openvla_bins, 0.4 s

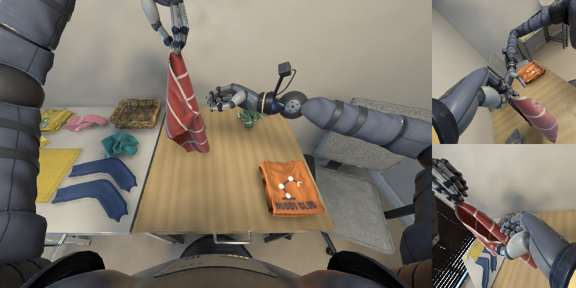R -10 -124 454, -94 34 2, -26 -76 59, 33, tips 15 23 125, 21 71 125, 4 71 125, -13 72 122, -27 74 109. L -95 -230 356, 17 68 71, -98 5 19, 0, tips 16 -42 124, 22 -50 126, 5 -47 126, -12 -47 122, -28 -49 109. Base. Head 0 52. Camera 1407, 0 -62 -79

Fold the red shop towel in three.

116 130 119 130 140 134 87 128 128 128 128 128 128 128 128 128 128 128 128 128 128 128 128 128 128 128 128 128 0 128 128 128 128 128 128 128 128 128 128 128 128 128 128 128 128 128 128 128 128
